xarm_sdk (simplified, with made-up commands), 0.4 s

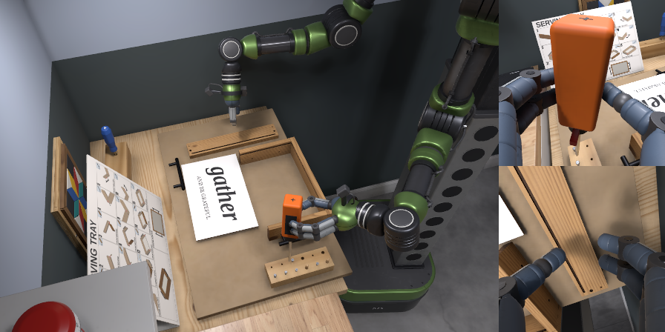R 601 -93 974, 0 -9 -100, 0 -100 9, 32, tips 0 -25 145, 12 24 147, -12 24 146. L 443 407 1112, 99 1 -16, -3 -97 -24, 36, tips 0 26 144, 12 -27 146, -12 -27 146. Base. Camera 538 940 1951, 1 -64 -77, -100 1 -3
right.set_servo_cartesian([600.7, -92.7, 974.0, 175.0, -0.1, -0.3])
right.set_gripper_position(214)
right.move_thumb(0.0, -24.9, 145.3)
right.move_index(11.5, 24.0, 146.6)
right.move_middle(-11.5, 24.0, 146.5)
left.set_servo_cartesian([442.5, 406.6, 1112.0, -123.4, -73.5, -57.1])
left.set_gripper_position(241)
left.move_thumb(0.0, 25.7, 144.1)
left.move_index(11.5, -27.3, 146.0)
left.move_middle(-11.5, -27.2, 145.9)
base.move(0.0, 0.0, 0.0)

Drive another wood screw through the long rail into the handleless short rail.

right.set_servo_cartesian([600.7, -92.9, 974.1, 175.0, -0.1, -0.3])
right.set_gripper_position(215)
right.move_thumb(0.0, -25.0, 144.8)
right.move_index(11.5, 23.4, 146.5)
right.move_middle(-11.5, 23.9, 146.5)
left.set_servo_cartesian([427.9, 407.8, 1090.5, -168.1, -80.0, -5.1])
left.set_gripper_position(142)
left.move_thumb(0.0, -9.4, 126.7)
left.move_index(11.5, 3.4, 134.1)
left.move_middle(-11.5, 3.5, 133.9)
base.move(0.2, 0.0, 0.0)
